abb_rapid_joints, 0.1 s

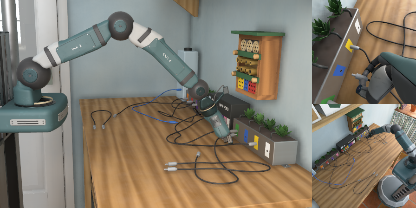R joints 0 55 79 16 105, 774 30 42, 53 58 -62, 12 -77 -63, 1, tips 18 35 107, 18 56 108, 6 46 62. Torso joints 649. Base. Camera 371 -1303 479, 8 97 -22, 100 -8 2
MoveAbsJ [-0.1,54.9,79.4,16.4,104.9], vmax, fine, tool0;
g_MoveTo 0.6;
Set_thumb [18.0,35.4,106.7];
Set_index [18.5,56.4,108.3];
Set_middle [6.4,45.7,61.9];
Set_torso [648.7];
Set_base [0.0,0.0,0.0];

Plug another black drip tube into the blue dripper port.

MoveAbsJ [-0.4,59.2,72.4,19.1,105.6], vmax, fine, tool0;
g_MoveTo 0.4;
Set_thumb [21.3,62.0,86.6];
Set_index [24.5,31.2,88.2];
Set_middle [6.5,45.7,62.0];
Set_base [-0.1,0.0,0.0];
